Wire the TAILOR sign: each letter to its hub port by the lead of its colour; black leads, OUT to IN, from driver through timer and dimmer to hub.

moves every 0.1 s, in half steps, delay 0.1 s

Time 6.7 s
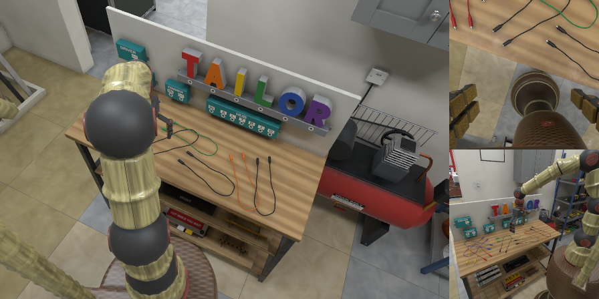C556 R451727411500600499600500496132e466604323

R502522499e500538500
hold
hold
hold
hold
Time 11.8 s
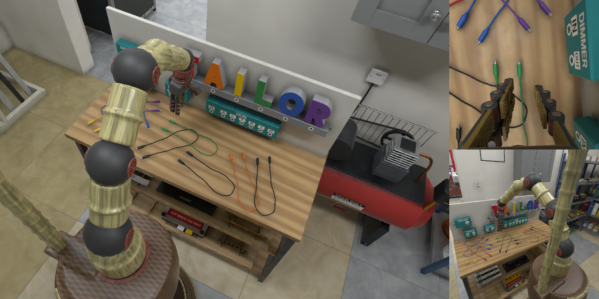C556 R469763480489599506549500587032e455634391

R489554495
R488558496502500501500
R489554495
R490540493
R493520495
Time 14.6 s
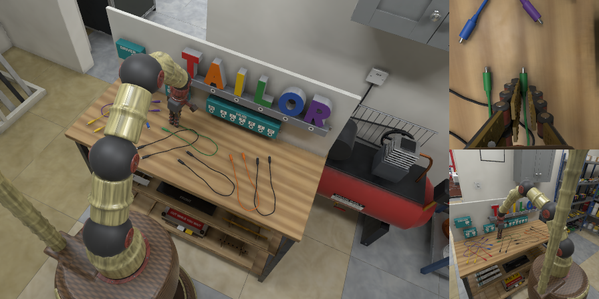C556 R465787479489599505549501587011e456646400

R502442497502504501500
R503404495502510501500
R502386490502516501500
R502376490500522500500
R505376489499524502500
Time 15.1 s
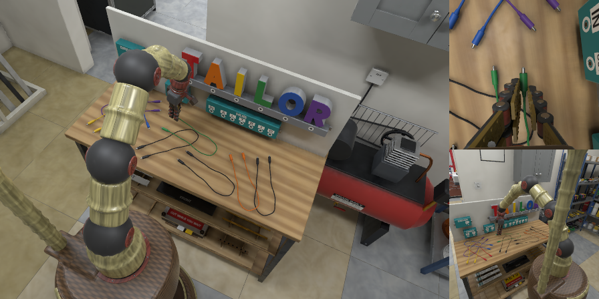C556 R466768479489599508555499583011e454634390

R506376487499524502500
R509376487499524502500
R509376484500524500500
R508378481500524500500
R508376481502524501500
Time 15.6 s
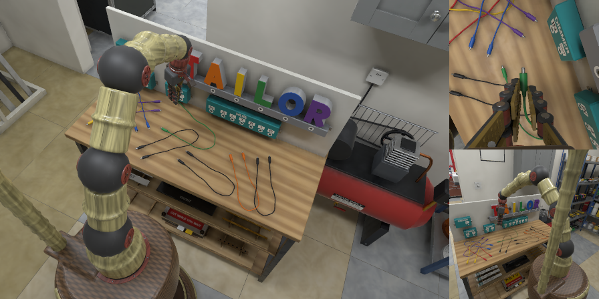C556 R467741476490599510570500571011e452623378

R509376480500526503500
R511376481499526502500
R511380481499524502500
R512378484500524500500
R510378482502524501500
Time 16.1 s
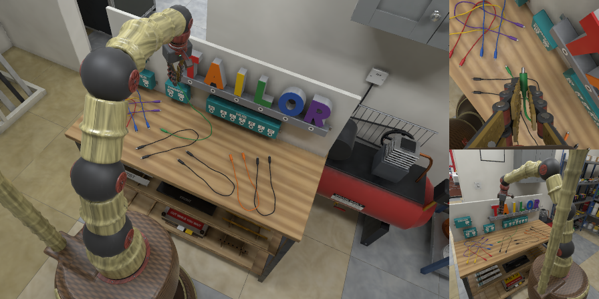C556 R469711472492599513584500554011e449614364

R508376481502524501500
R509378480500524500500
R511380481500524500500
R511380481500524500500
R516380477502524501500
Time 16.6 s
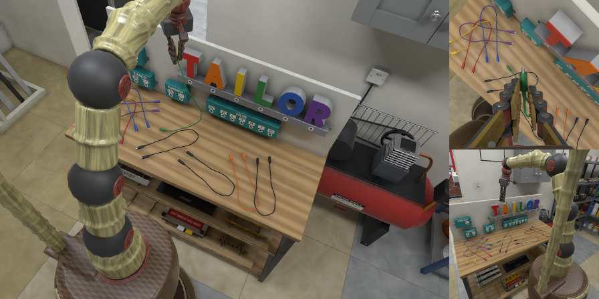C556 R472681468495599516594499535011e447610355

R522382472502524501500
R539392462502524501500
R555404450500524500500
R573426441500524500500
R585442435500526500500
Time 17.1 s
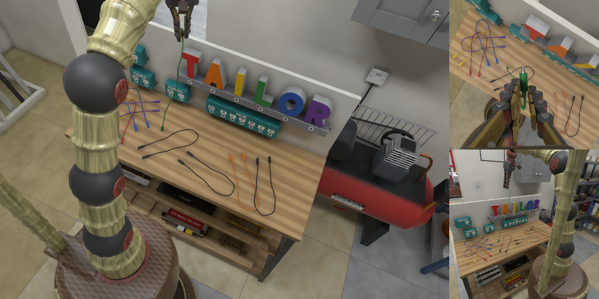C556 R479653461498598518599500515011e448608351

R594466429500526500500
R598482427501524498500
R598494427501524498500
R598498427500524497500
R599506428500524497500
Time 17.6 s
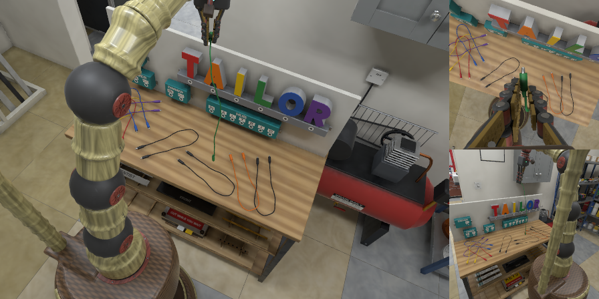C556 R502645444501598519600500493011e451606343

R599518433500524497500
R592542442501526498500
R578568455501526498500
R551594477500524497500
R526608498500522497500
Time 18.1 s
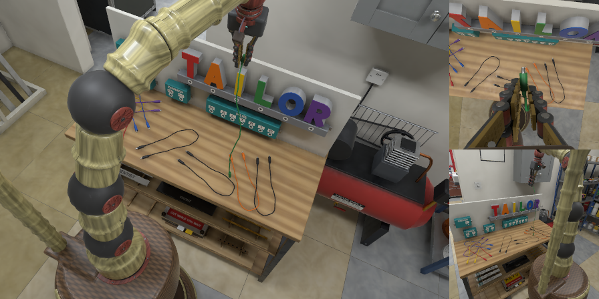C556 R527655428506598519595500469011e453606337

R503616517500516497500
R490618525500510500500
R482618529
R482614529
R482614529
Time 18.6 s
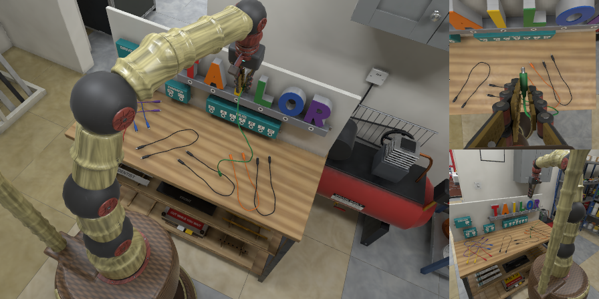C556 R528681432508598518591499460011e454607339

R482614526
R480616528
R482614529
R482614529
R482616529e526520553
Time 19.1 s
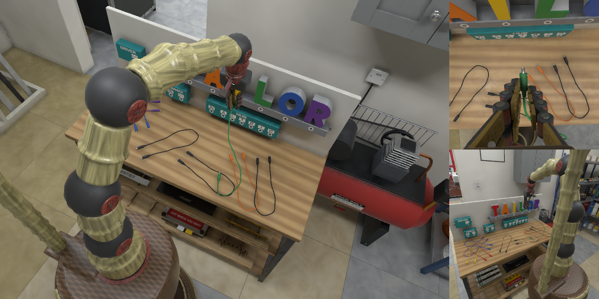C556 R523714440508598517591499459011e459612349

R484614530
R485614531
R487616535
R492614539
R498610545
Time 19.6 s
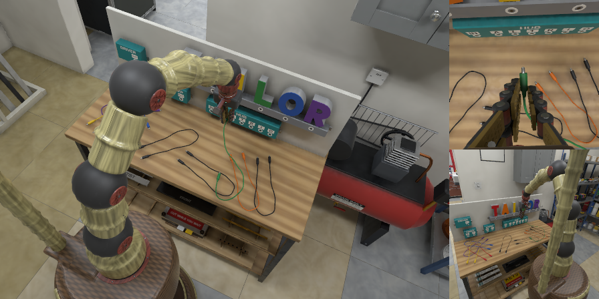C556 R520740448508598517591499460011e464617360

R503606548
R511598554
R515592555
R515574548
R512554538
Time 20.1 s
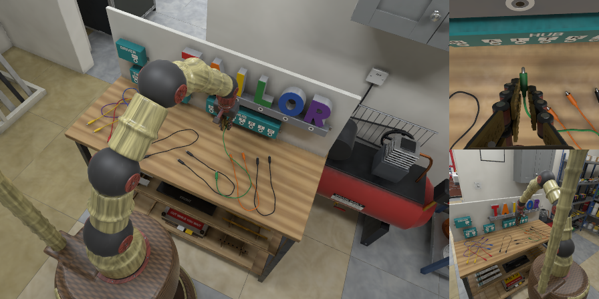C556 R523769462508598517591499460011e475634381

R507526522
R503506507
hold
hold
hold
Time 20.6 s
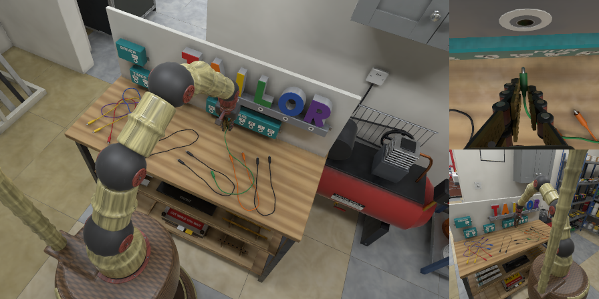C556 R524774466509598518592499460011e476637384

hold
hold
R498496499
hold
R498498499
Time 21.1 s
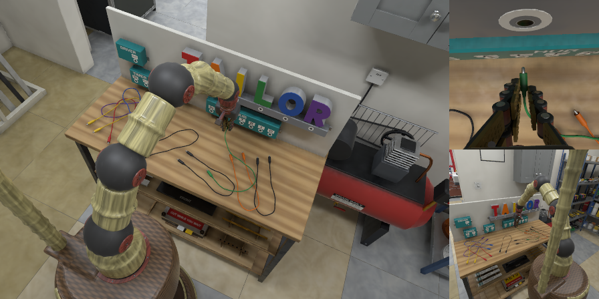C556 R524774466509598518592499460011e476638384

hold
hold
hold
hold
R504496508
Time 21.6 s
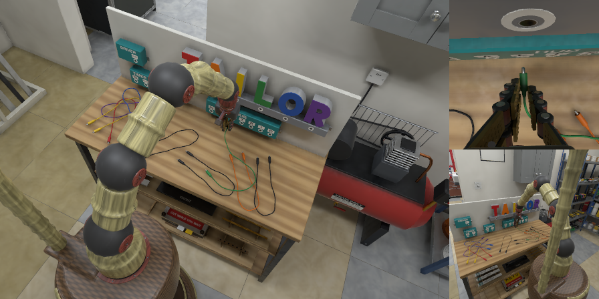C556 R524774466509598518592499460011e476638384

R509496519502500501500
R509498521
R508498516
R504492508
R504488505
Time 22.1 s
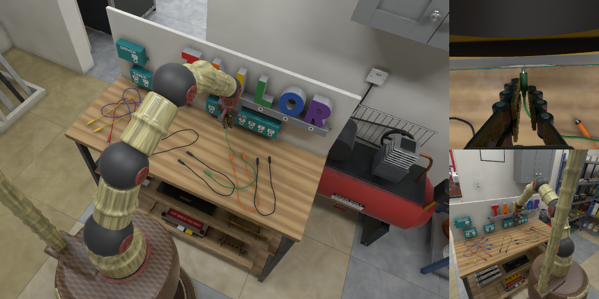C556 R526774470508598518592500460011e478640387

R504486505
hold
R504490505504500498500
hold
hold
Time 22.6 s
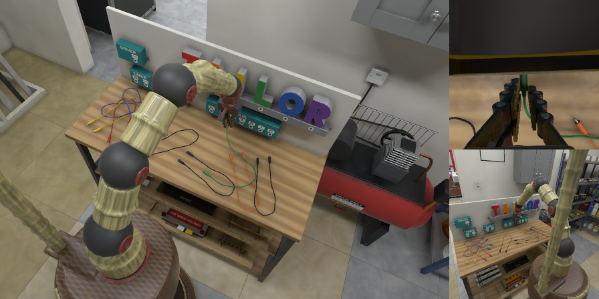C556 R526774470508598518592500460011e478640387

hold
R505492511
R508490516504502498500
R509490519
R509490519505500496500
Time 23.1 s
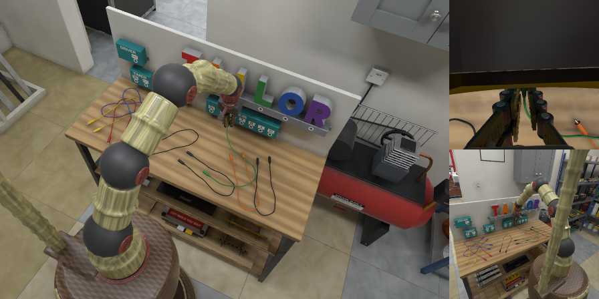C556 R526773471508598517591500459011e478641387

R508490516
R507490517507500497500
hold
R508488520508500496500
hold
